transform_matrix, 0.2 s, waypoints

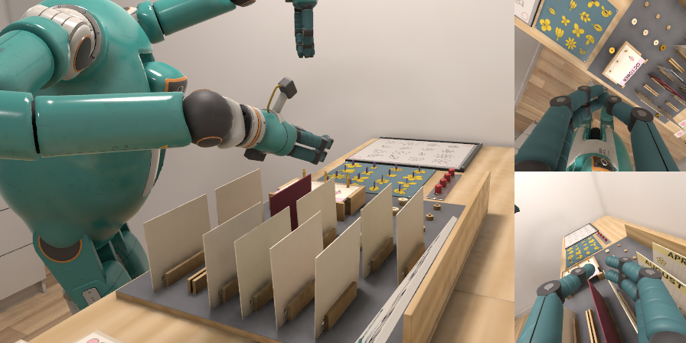R 432 -342 202, 70 65 -30, 57 -76 -32, 14, tips 0 -16 145, 12 15 146, -12 15 146. L 468 -18 337, 1 0 -100, -1 -100 0, 0, tips 0 5 145, 12 -3 146, -12 -3 146. Base. Camera 312 -1148 375, 3 96 -26, 100 -4 -5
right matrix: 0.436 0.570 0.697 0.432 -0.052 -0.757 0.651 -0.342 0.899 -0.320 -0.300 0.202; gripper: 0.014; thumb: 0.000 -0.016 0.145; index: 0.012 0.015 0.146; middle: -0.012 0.015 0.146
left matrix: 1.000 -0.015 0.006 0.468 -0.015 -1.000 0.002 -0.018 0.006 -0.002 -1.000 0.337; gripper: 0.000; thumb: 0.000 0.005 0.145; index: 0.012 -0.003 0.146; middle: -0.012 -0.003 0.146
base: 0.000 0.000 0.000

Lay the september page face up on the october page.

right matrix: 0.422 0.675 0.606 0.423 0.170 -0.715 0.678 -0.362 0.891 -0.183 -0.416 0.195; thumb: 0.000 -0.015 0.145
left matrix: 1.000 -0.015 0.005 0.468 -0.015 -1.000 0.003 -0.018 0.005 -0.003 -1.000 0.336; thumb: 0.000 0.004 0.144; index: 0.012 -0.002 0.146; middle: -0.012 -0.002 0.146
